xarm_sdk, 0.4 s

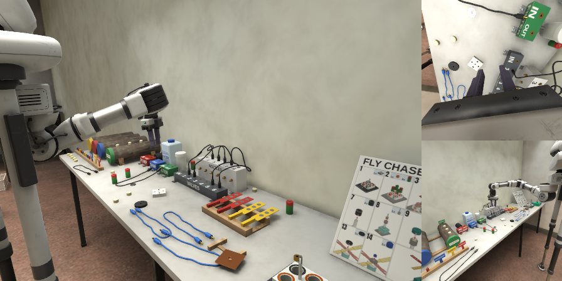R 754 55 217, 2 -9 -100, 98 19 0, 34. Base. Camera -138 -900 504, 80 56 -22, 57 -82 -4
arm.set_servo_cartesian([754.2, 54.5, 217.4, 179.9, 5.0, 100.7])
arm.set_gripper_position(262)
base.move(0.0, 0.0, 0.0)

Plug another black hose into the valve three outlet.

arm.set_servo_cartesian([765.8, 89.8, 204.9, 179.6, 12.4, 116.6])
